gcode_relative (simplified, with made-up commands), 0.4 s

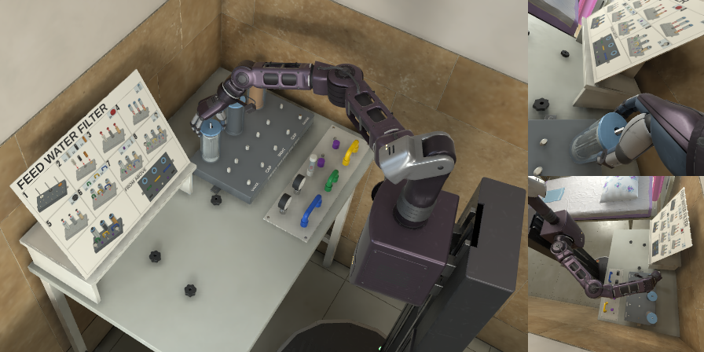R 595 -322 146, 1 0 -100, 79 61 1, 53, tips 12 4 105, 20 69 106, 5 70 105, -9 36 47, -18 36 42. Base. Camera 164 738 1475, 14 -58 -80, -94 -33 7

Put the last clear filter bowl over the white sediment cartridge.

G91 G1 X0.0 Y0.0 Z0.0 A0.0 B0.0 C0.0 S70.6
M100 (thumb) -0.2 -15.2 -0.2
M100 (index) 0.5 14.6 0.1
M100 (middle) -0.5 14.4 0.6
M100 (ring) 0.2 -1.2 3.2
M100 (little) -0.3 -1.0 2.5
